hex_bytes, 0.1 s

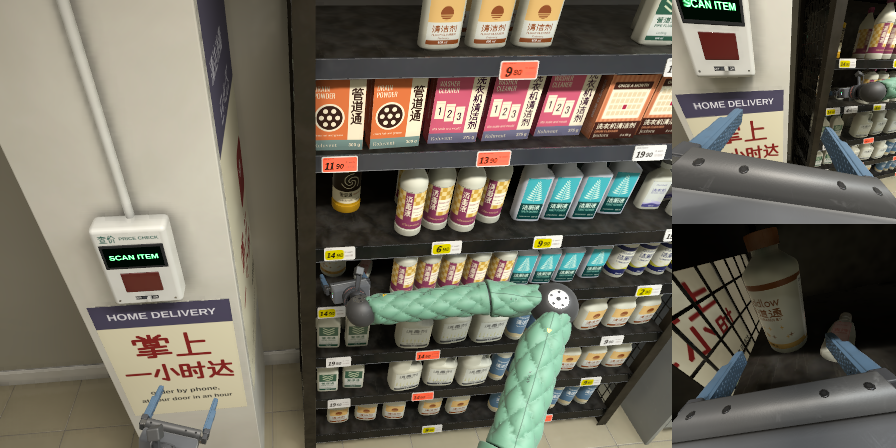R 44 1076 1065, -26 28 93, 96 0 27, 110. L -301 968 571, 10 7 99, 97 21 -11, 110. Camera 1141, 2 63 78, 100 -3 0

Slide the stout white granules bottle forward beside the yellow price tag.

81A80D893800800800000800800800800800800000
